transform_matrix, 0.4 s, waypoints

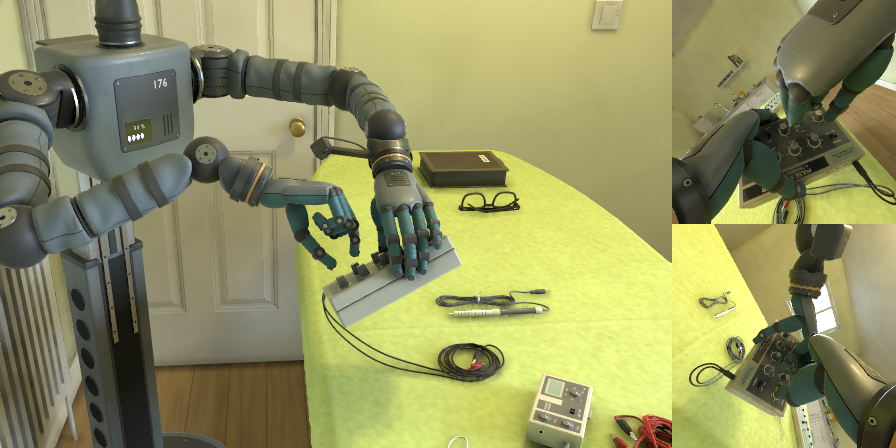R 558 -19 192, 59 2 -80, 50 77 39, 10, tips 15 29 124, 15 65 125, 7 43 74, -10 40 66, -22 39 59. L 612 29 174, 27 -23 -94, -66 66 -35, 96, tips 16 7 123, 21 -110 120, 4 -110 123, -12 -112 117, -31 -124 85. Camera 1061 -657 610, -57 71 -42, 77 63 2
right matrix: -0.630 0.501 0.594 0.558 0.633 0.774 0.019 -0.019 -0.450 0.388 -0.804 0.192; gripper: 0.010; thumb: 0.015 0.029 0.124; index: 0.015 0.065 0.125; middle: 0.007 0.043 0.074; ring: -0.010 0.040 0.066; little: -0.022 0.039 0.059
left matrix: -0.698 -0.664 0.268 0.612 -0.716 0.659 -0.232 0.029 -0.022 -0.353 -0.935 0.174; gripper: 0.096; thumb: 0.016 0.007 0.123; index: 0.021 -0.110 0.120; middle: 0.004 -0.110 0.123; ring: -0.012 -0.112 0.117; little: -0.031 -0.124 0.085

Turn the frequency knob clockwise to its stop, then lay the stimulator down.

right matrix: -0.880 0.129 0.458 0.565 0.186 0.979 0.082 -0.039 -0.438 0.157 -0.885 0.193; middle: 0.007 0.043 0.073; ring: -0.010 0.041 0.065; little: -0.021 0.040 0.059
left matrix: -0.698 -0.664 0.268 0.612 -0.716 0.658 -0.233 0.030 -0.022 -0.355 -0.935 0.176; gripper: 0.087; thumb: 0.016 -0.026 0.124; index: 0.020 -0.095 0.124; middle: 0.004 -0.096 0.125; ring: -0.012 -0.111 0.118
